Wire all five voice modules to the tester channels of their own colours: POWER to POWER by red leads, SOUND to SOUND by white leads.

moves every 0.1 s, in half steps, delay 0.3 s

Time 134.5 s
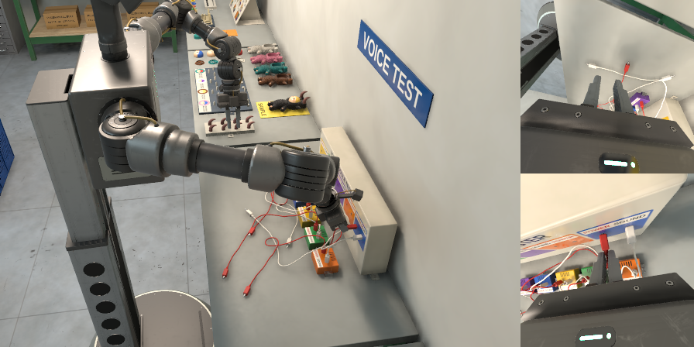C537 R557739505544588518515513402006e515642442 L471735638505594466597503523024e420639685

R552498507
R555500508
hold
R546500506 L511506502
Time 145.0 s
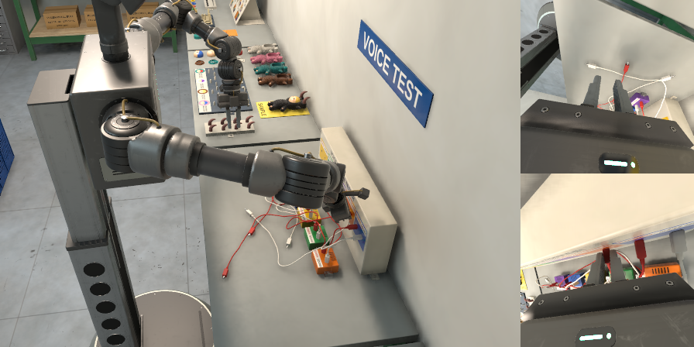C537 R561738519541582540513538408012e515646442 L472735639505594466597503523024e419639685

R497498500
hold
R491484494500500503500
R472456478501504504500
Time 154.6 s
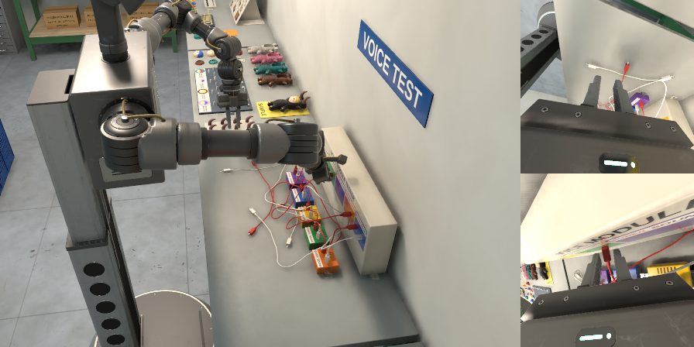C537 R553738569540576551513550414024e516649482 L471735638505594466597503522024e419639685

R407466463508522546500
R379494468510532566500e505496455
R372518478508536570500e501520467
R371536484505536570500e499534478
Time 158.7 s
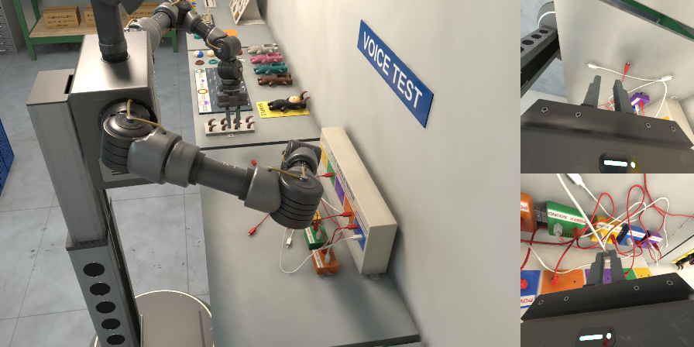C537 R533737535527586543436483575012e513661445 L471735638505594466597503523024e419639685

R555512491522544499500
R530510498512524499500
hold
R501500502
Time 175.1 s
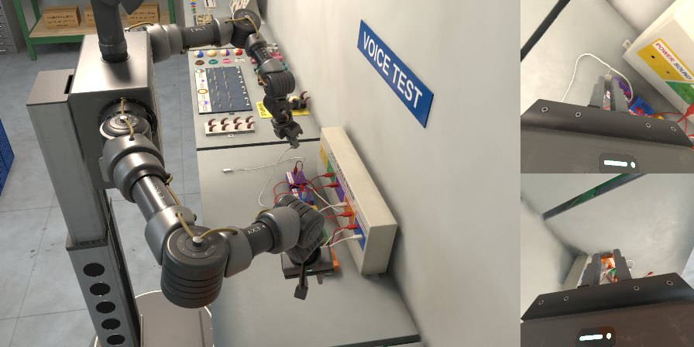C537 R526720439521594528402522501024e467640381 L529736608535591523555500416012e483638637

L539514489501520494500
hold
L502502503
hold
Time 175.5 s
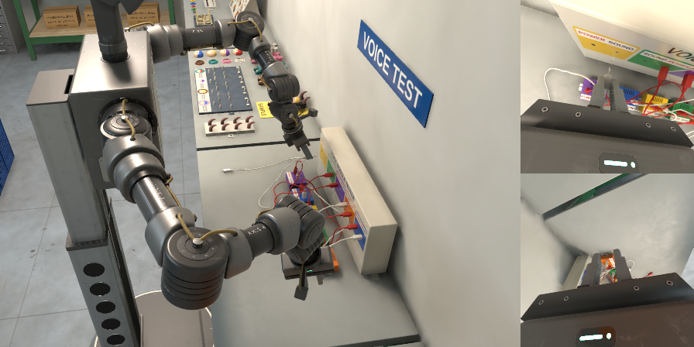C537 R526720439521594528402522501024e467640381 L541737593545589508518500402012e485638631

hold
L508500501
L515502504
L518500504
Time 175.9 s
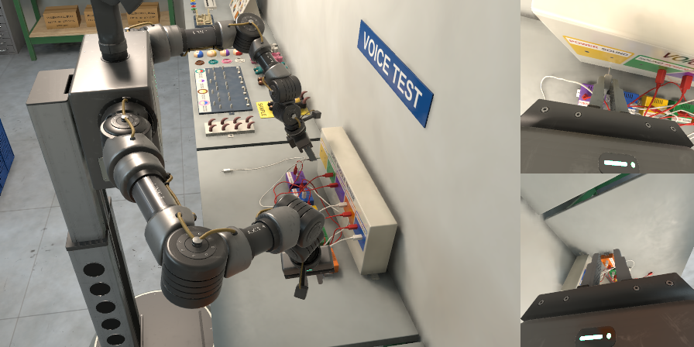C537 R526720439521594528402522500024e467640381 L543738593546588507515500401012e485639631

L516500506
L515500504
L516500501
L518500502
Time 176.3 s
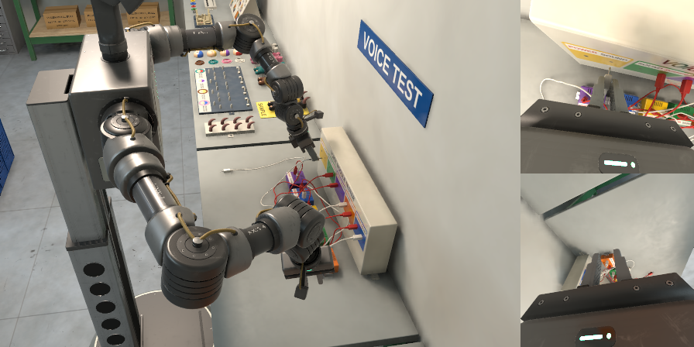C537 R526720439521594528402522501024e467640381 L545738593546588507515500401012e486640630

L524498503
L528498505
L533500506
L539500507
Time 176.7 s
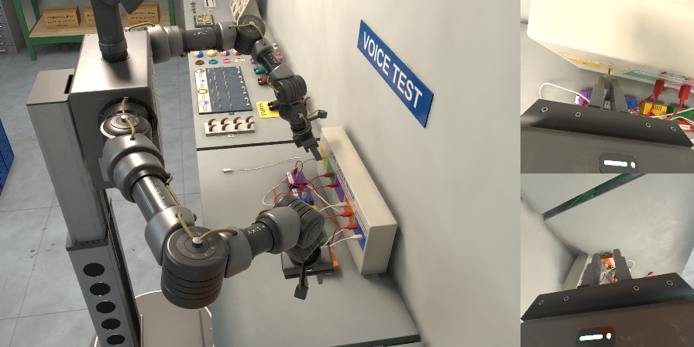C537 R526720439521594528402522501024e467640381 L548738594546589507515500401012e486640629

L543500509
L540500508
L536500509
L517500503
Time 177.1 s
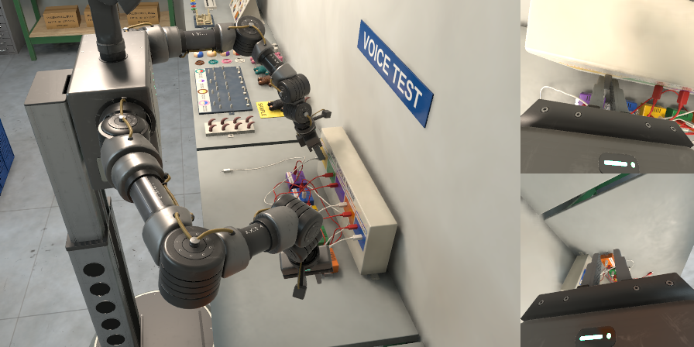C537 R525719439521594528402522500024e467640381 L550738594544590507514501401012e487641627

L496500501
L491500501
hold
L494498499
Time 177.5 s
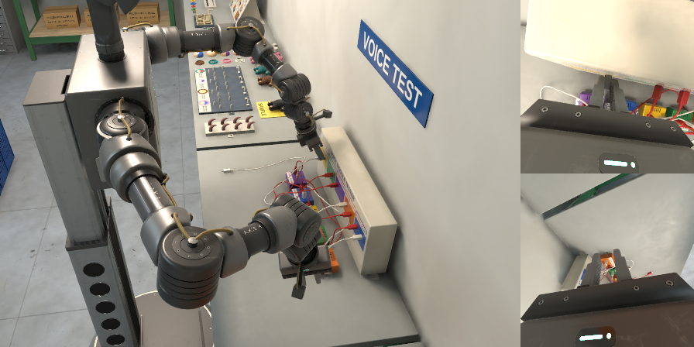C537 R525719439521594528402522500024e467640381 L550738594543590507514501401012e487641627

hold
hold
R501498502 L493498500500500500512
R498498501 L494498499
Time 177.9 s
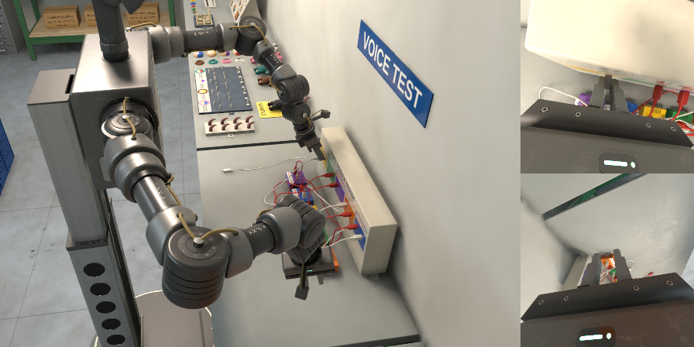C537 R526720439521594528402521501024e467640381 L550738594546588507515500401012e487641629

R497498500
hold
L490482497498500501500
L475456493e496460512
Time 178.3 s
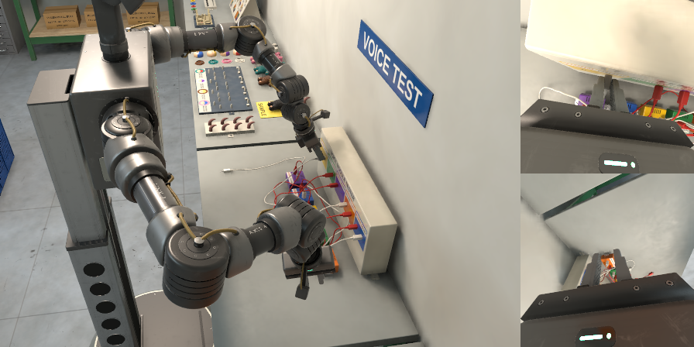C537 R527720439521594528402521501024e467640381 L550739594546588507515500401019e486641629

L461436469486488508500e495448511
L451438431468472520500
L448454399455462530500
L451472383453458534500
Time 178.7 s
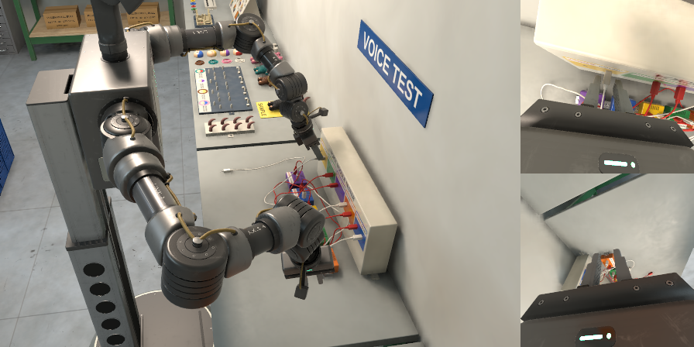C537 R526720439521594528402522500024e467640381 L548735593546589507515500401024e486638630

L453490374457458536500
L455504375461460538500
L454516373463460538500
L457524376466460539500e518552443
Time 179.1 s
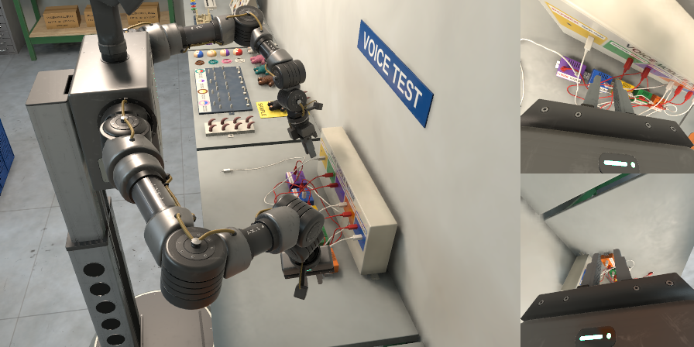C537 R526720439521594528402522500024e467641381 L539725579534594494534482408024e486634629

L459534380469462539500e513558442
L460546381470464541500e511570436
L463564392473464541500e505582435
L467578401476466542500
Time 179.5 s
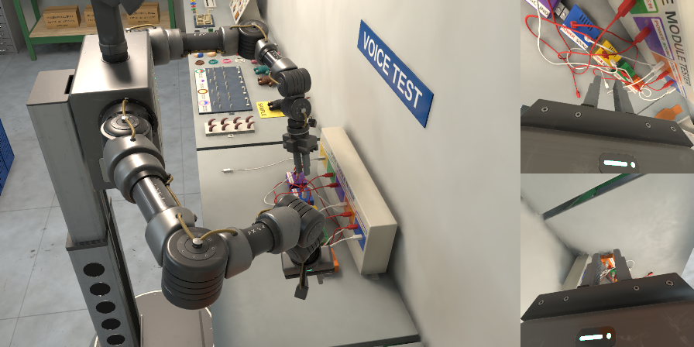C537 R526720439521594528402522501024e467641381 L529727552511596474567473431024e490642619

L471592418480468541500
L478600437482472537500
L487594460487480526500
L493582480493488515500
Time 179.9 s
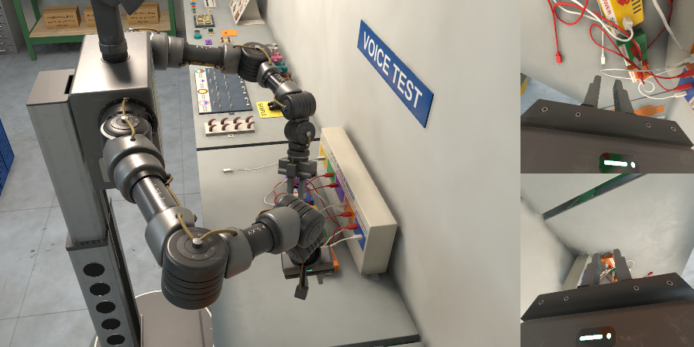C537 R526720439521594528402522500024e467641381 L522739530493590457587484454024e491657606

L497556492497496507500
L499528498
hold
hold
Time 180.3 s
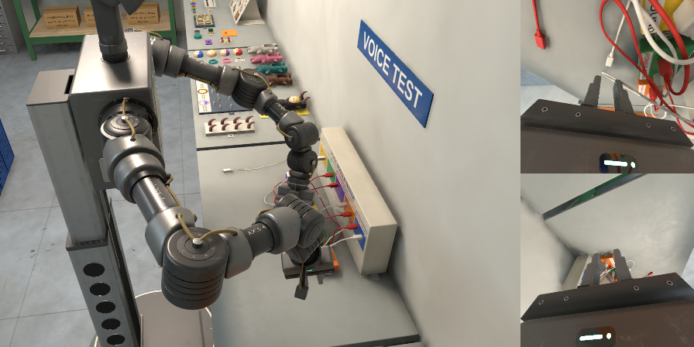C537 R526720439521594528402522501024e467641381 L519755521483583448595499468024e487672593

hold
hold
L501504502500500500496
L501512502
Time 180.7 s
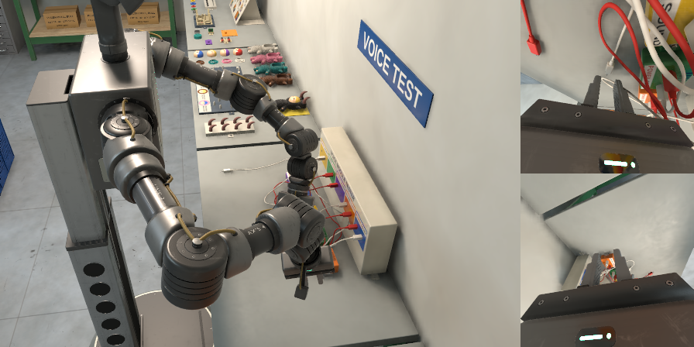C537 R526720439521594528402522501024e467641381 L518761520482583447595500468024e486674591

L500516500
L500516500
L500514500
L500516503
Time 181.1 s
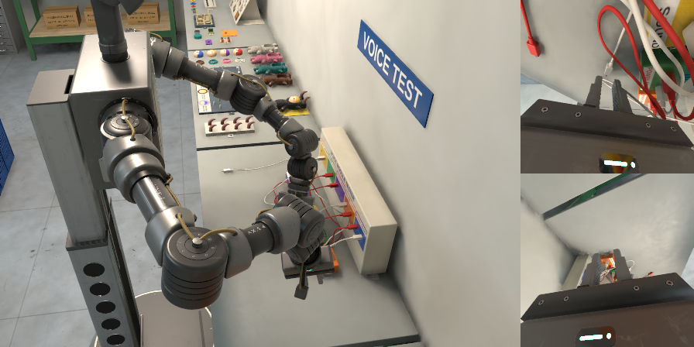C537 R526720439521594528402522501024e467641381 L519762520482583447595500468020e486675590

L498516501
L498516501
L500514500
L500514500
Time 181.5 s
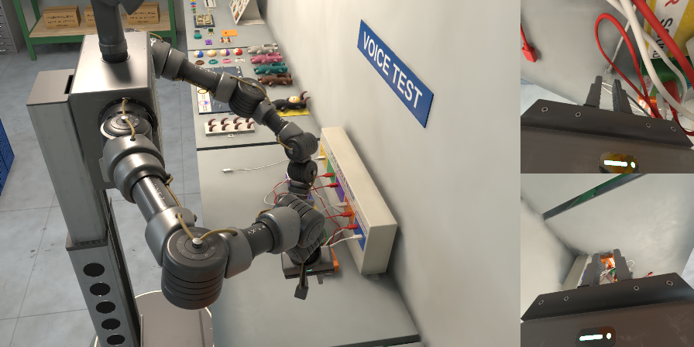C537 R526720439521594528402522501024e467641381 L519765520482583447595500468020e485676588

hold
L500504500
hold
L501500502499500498480
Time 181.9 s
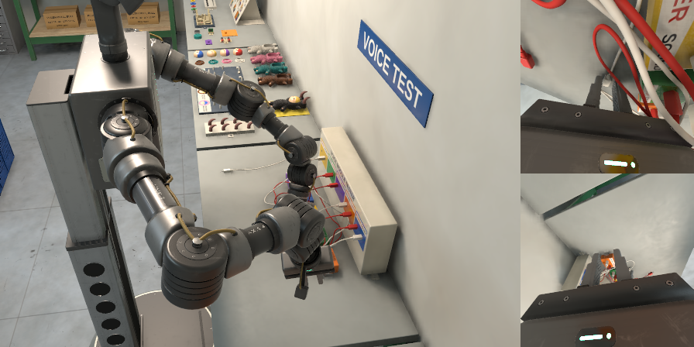C537 R526720439521594528402522501024e467641381 L519768520482583447595500468020e484678586

hold
L498500501500500500500
hold
hold
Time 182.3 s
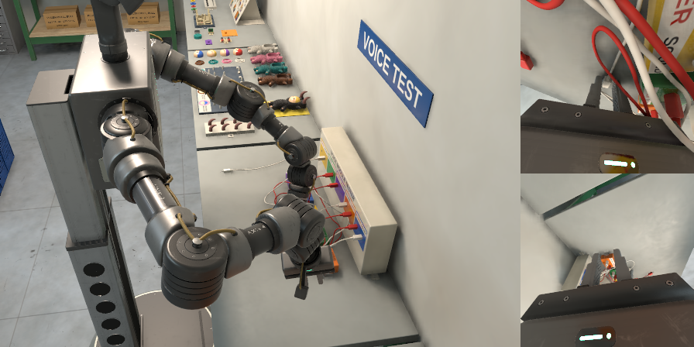C537 R526720439521594528402522501024e467641381 L519768520482583447595500468020e484678585

hold
hold
hold
L489468515
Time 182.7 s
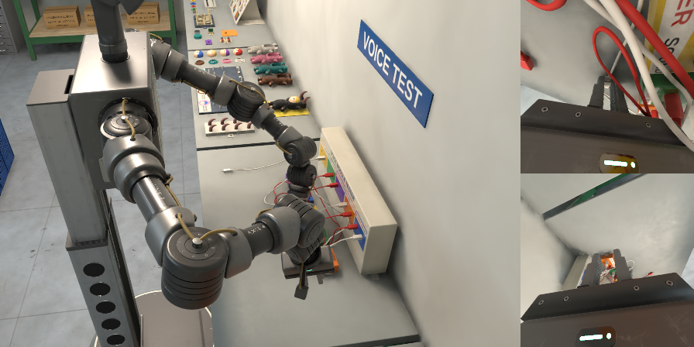C537 R526720439521594528402522501024e467641381 L518768520482583447595500468012e484678586

L478434531501496502500
L479400554508476504500
L488388570513450508500e497460644
L501388585517426510500
L514400593516410513500
